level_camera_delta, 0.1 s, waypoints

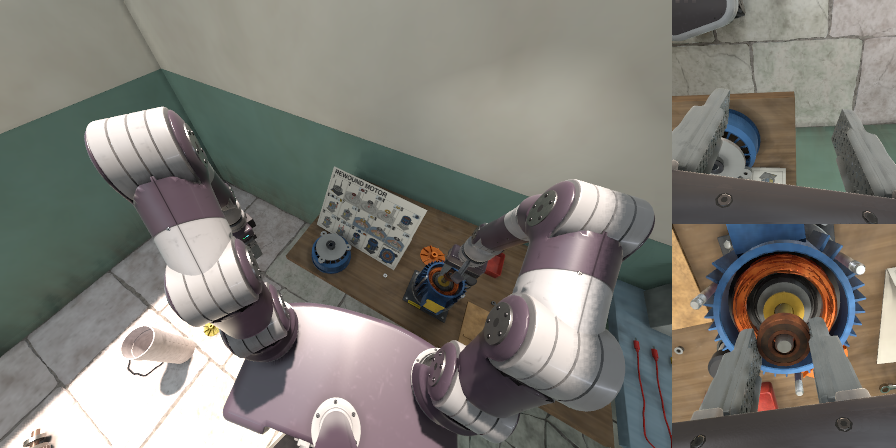R 377 693 284, 0 100 0, -84 0 54, 39. L -274 617 346, 0 100 0, -72 0 69, 80. Base. Camera 914, 0 82 57, 100 0 0

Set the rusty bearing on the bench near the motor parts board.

R500490500500500500490 L500500500500500500500 B500500500
